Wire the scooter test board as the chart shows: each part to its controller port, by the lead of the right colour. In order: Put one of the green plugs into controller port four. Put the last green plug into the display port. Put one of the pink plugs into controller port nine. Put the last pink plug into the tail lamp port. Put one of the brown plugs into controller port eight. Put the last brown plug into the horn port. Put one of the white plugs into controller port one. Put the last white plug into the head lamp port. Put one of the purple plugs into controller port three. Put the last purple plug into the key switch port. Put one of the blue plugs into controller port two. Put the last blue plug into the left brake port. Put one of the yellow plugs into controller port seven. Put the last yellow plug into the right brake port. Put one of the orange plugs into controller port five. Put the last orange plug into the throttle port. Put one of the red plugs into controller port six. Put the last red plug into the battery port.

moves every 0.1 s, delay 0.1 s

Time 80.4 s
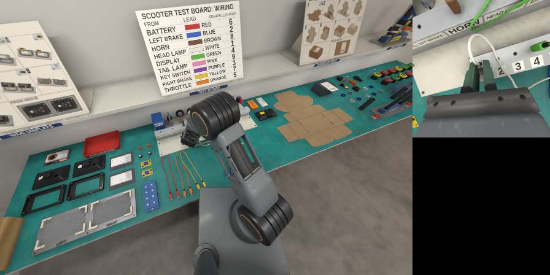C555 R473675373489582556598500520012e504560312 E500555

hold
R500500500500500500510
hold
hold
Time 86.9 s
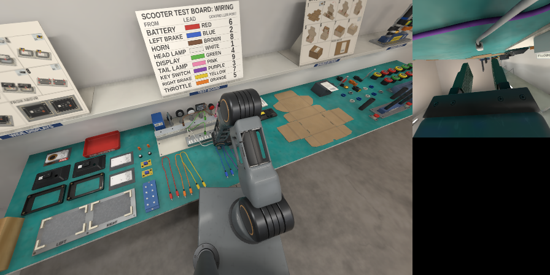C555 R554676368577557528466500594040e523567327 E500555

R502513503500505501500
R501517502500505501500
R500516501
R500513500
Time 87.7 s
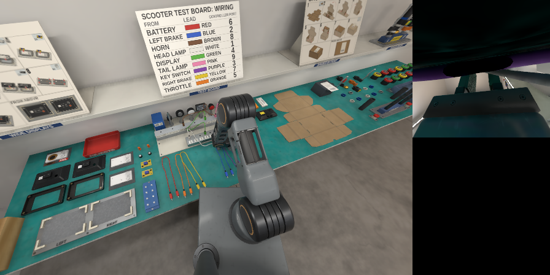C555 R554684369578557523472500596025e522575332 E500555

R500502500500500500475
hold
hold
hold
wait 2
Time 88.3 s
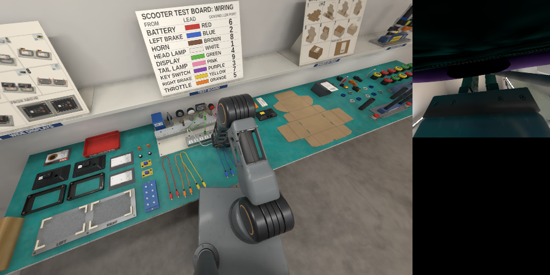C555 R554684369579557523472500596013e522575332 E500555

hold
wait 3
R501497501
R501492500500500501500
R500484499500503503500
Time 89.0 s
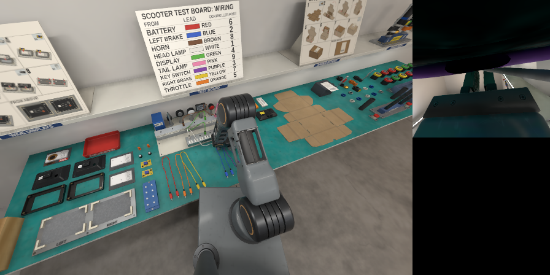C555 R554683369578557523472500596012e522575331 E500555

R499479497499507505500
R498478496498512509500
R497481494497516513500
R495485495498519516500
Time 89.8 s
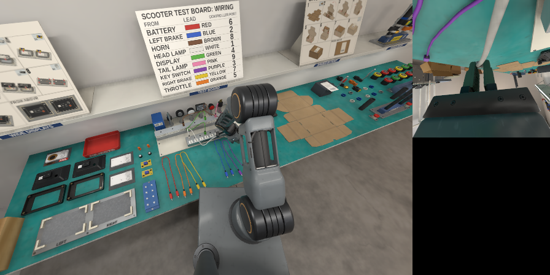C555 R550670366558581493513500599012e529560323 E500555

R482489496504522517500
R477486495505522516500
R472484494507522516500
R467481494508522515500
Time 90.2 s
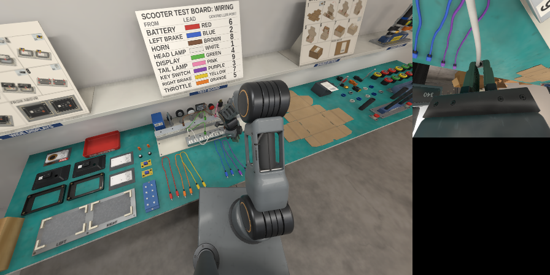C555 R541665364533593485543499590012e532555318 E500555

R463480497509522514500
R460481503510522514500
R458483510510521513500
R458486518512521512500
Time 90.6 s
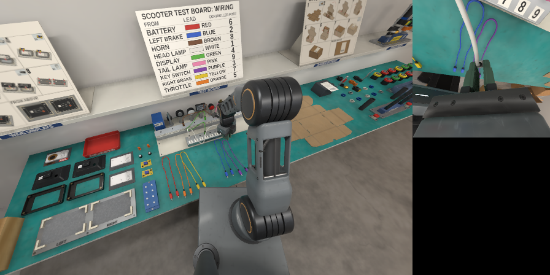C555 R526657364510599492569499572012e532548311 E500555

R458489524513521511500
R459493529514522510500
R460495533516521510500
R462498535517520508500
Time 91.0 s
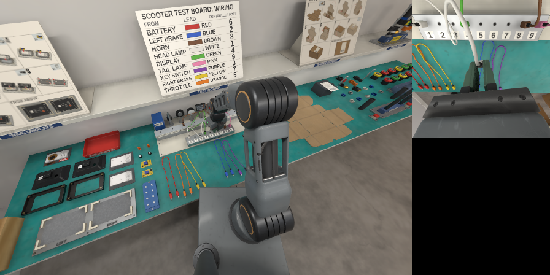C555 R509653375495599510588499547012e528547308 E500555

R464498534517519507500
R467499530517518505500
R471499525516515504500
R475498518515512503500
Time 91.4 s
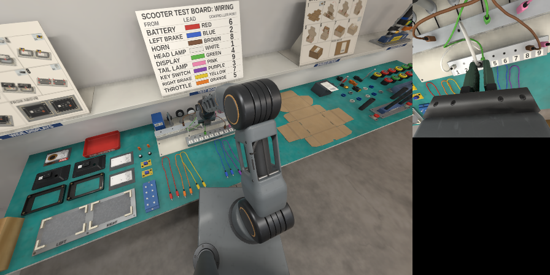C555 R495652388493593535598499522012e523550310 E500555

R479498511513509503500
R483498504511507502500
R486500499510505501500
R488506500508502501500
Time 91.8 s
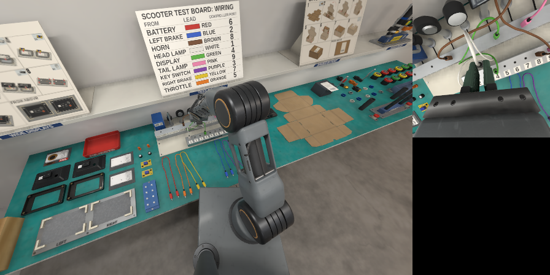C555 R487651392496586551600499510012e517551310 E500555

R489513503505501501500
R492521508503501501500
R494524512
R496521510
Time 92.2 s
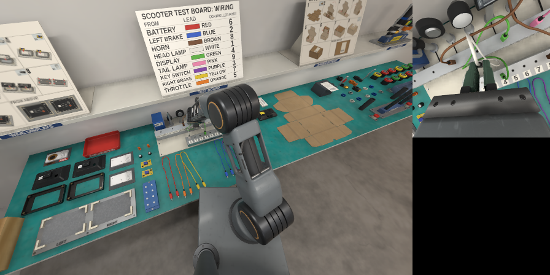C555 R483658394496582557600500508012e514555313 E500555

R498513507
R499506502
hold
R500500500
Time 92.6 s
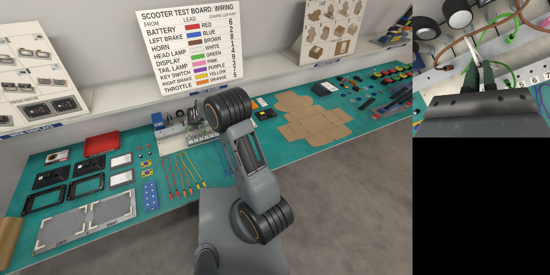C555 R482663396495582557600500508012e512560317 E500555

hold
hold
hold
R500504501500499500500
R499508503
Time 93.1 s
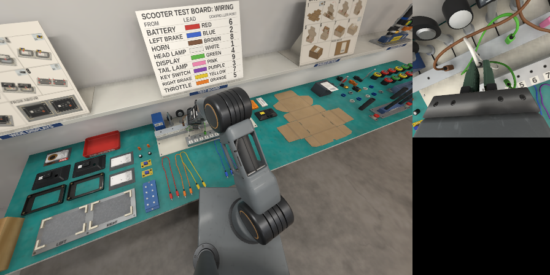C555 R482663396495582557600500508012e512560317 E500555

R497508507
R495504510
R495501510
R496501509
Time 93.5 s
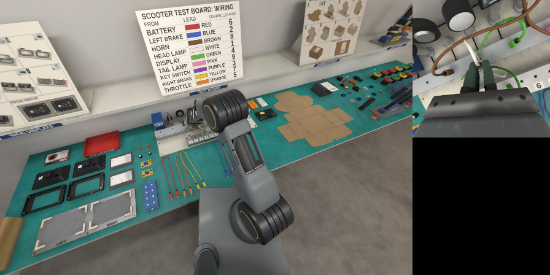C555 R481665399495582557600500509012e511563319 E500555

R498503505
R499505502
R500509500
R500512500
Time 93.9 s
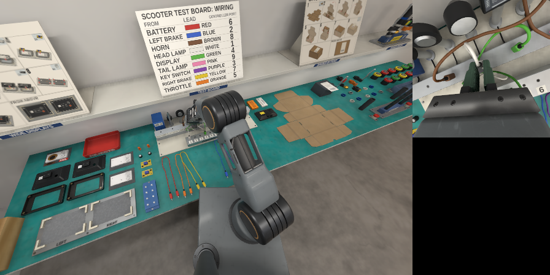C555 R480666402495582557600500509012e510565320 E500555

R500515499
R500516499
R500515500
hold
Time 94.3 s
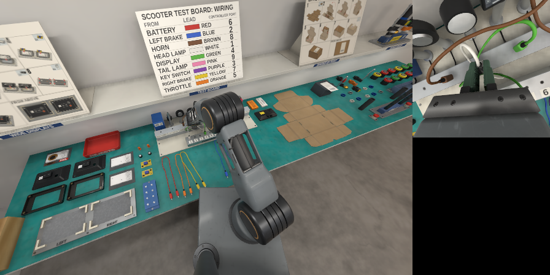C555 R480669402495581559600500508012e509567322 E500555

R500505499
R500500499
R500499499
hold
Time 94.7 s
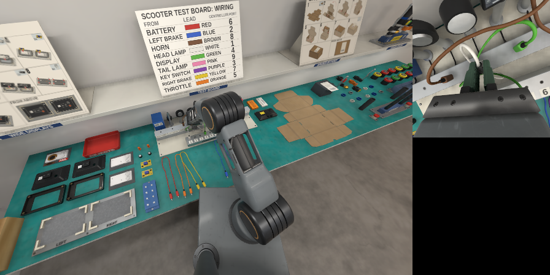C555 R480669401495582557600500509012e509566321 E500555

hold
R500499499500500499510
hold
R500499499500500500500
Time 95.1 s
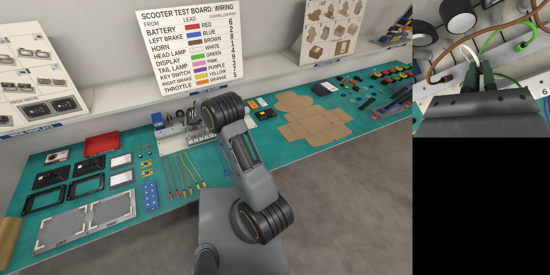C555 R480669401496582557600499509012e509566321 E500555

hold
hold
hold
hold
R501497498499500500500
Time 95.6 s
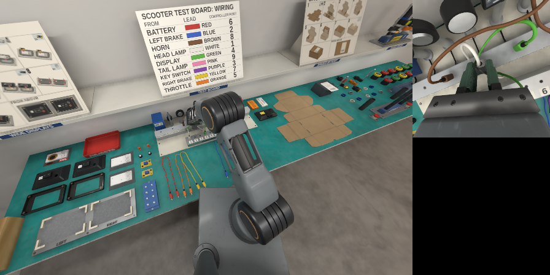C555 R480669401495582557600500509022e509566321 E500555

R501492496498499500503
R501485492497499499500
R503479486495499499518
R506475478491498499500
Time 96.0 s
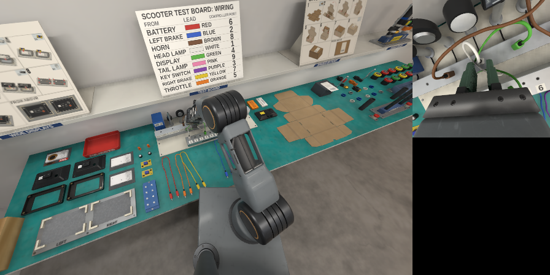C555 R480665399495583555600499509024e510563319 E500555

R509473470487496499500
R516476461482495497500
R524481452477494496500
R533490448474493496500
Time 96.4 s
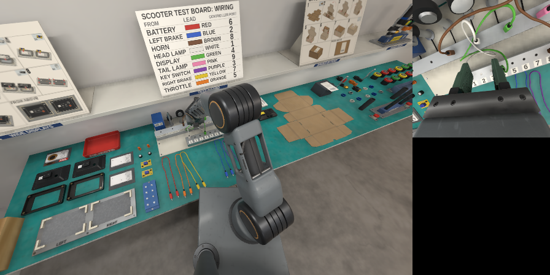C555 R484655388495591540599499514040e515553311 E500555

R540498446472492495500
R546506447472492494500
R550510448472492493500
R552513449473492492500
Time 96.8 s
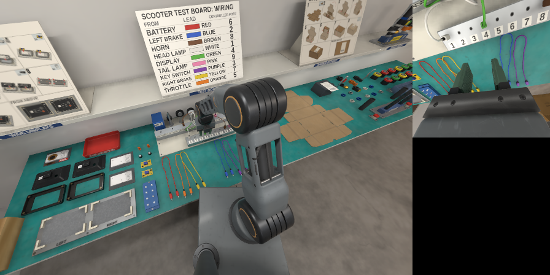C555 R499653366499600504597500525040e523546306 E500555

R553513450473493491500
R553513450473493489500
R553512450474492489500
R549514454475492489500
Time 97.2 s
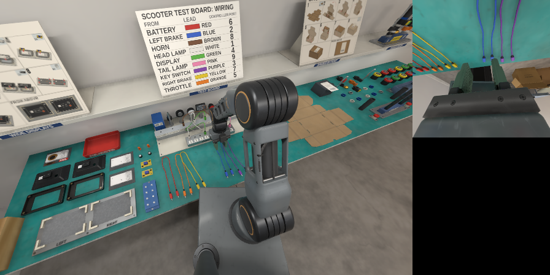C555 R520658345512594468594500535040e528547308 E500555

R545517458476493489500
R537521466479494489500
R530525473481494489500
R523525480484495490500
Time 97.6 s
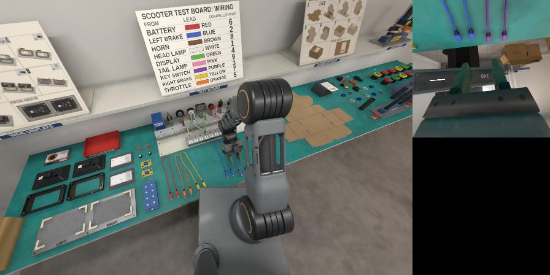C555 R538665328528576441590501544040e531553316 E500555

R517524486487496492500
R511518491492497495500
R507512494495497497500
R503506497
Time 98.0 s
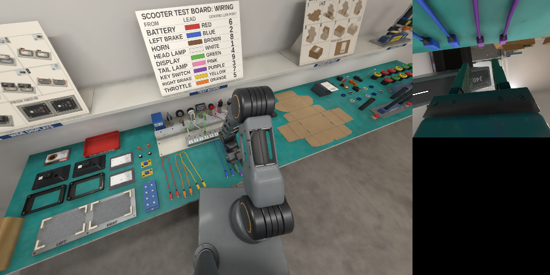C555 R545674321539560430587501550040e530565327 E500555

R501502499499500499500
hold
hold
R501507503500502500485
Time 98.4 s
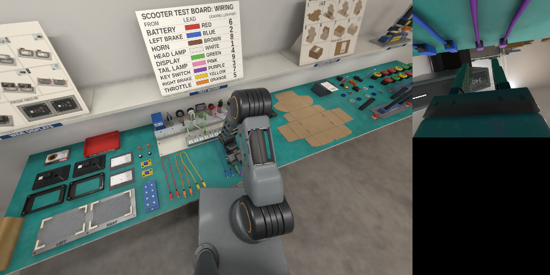C555 R546676320541557429586500550040e530567328 E500555

R501513506500505500500
R501516505
R500516502
R500514500
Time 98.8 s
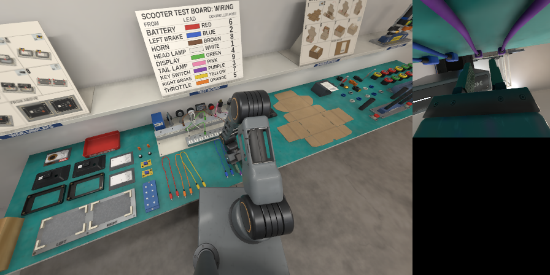C555 R546680322538557427589500546027e531571331 E500555

R500510500
R500505500
R500503500500500500475
hold
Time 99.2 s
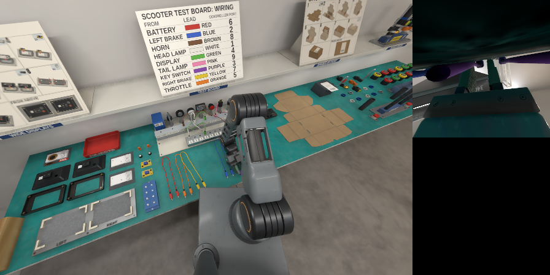C555 R546684322538557427589500546025e531575333 E500555

hold
hold
hold
hold
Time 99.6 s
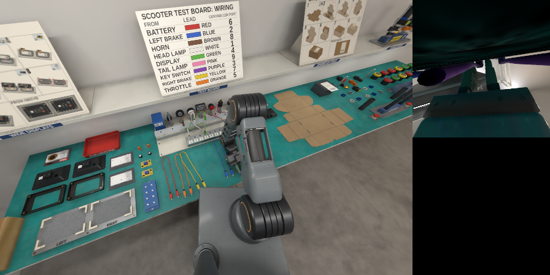C555 R546683323538557427589500546013e531575333 E500555

hold
hold
R500498499
R499493499501501501500
R495484500504502502500
